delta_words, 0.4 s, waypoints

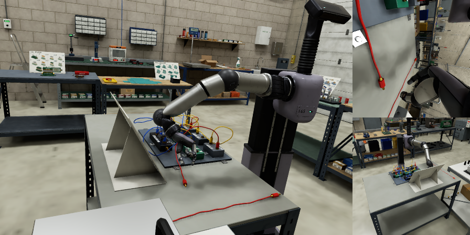R 78 417 822, 10 75 -66, 99 -1 14, 12, tips 12 22 104, 13 56 105, 5 37 62, -8 34 55. Base. Camera 503, 2 29 96, 100 -8 0

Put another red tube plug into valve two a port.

R left 4 down 74 near 4 cw 1 open 1t500500500i500500500m500500500r500500500 B500500500
